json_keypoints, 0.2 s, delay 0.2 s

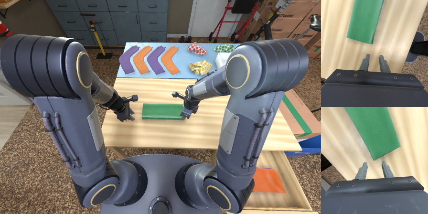R 409 -128 883, 9 4 -100, 92 -39 7, 42. L 379 170 903, 13 -26 -96, -98 -21 -8, 28. Base. Camera 42 2 1528, 54 2 -84, 3 -100 0
{"right": {"points": [398.4, -132.4, 1002.9, 380.4, -115.7, 881.4, 437.5, -140.0, 885.5]}, "left": {"points": [363.5, 201.7, 1017.9, 355.6, 165.4, 901.2, 402.8, 175.4, 905.0]}, "base": [0.0, 0.0, 0.000]}

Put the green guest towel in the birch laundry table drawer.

{"right": {"points": [416.0, -134.3, 1007.4, 400.2, -107.3, 887.5, 448.5, -146.2, 888.4]}, "left": {"points": [354.8, 244.2, 1036.4, 351.4, 185.5, 929.0, 397.1, 201.5, 929.7]}, "base": [0.1, 0.0, 0.000]}
